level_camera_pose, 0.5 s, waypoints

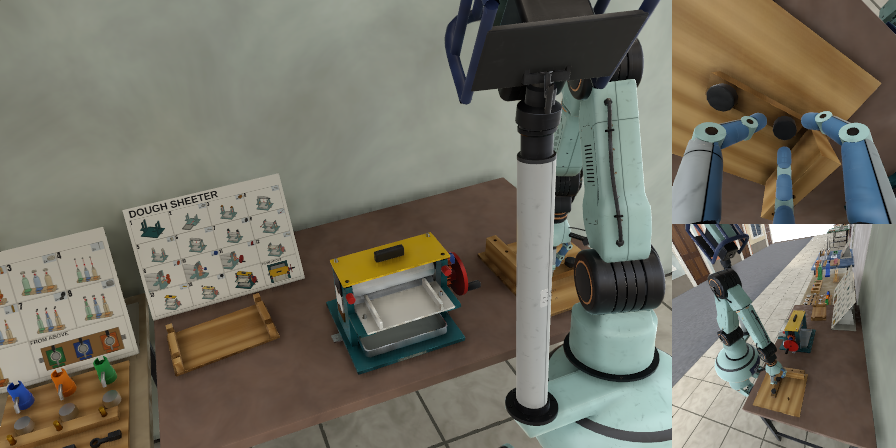R 450 917 1067, 0 100 0, -94 0 -33, 46, tips 0 -31 146, 27 16 147, -27 16 147. Base. Camera 978, -5 57 82, 100 10 0
R612729517500600500406500467046t500500500i500500500m500500500 B500500500

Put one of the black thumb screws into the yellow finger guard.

R612732517500600500406500467043t500502500i498499500m502499500
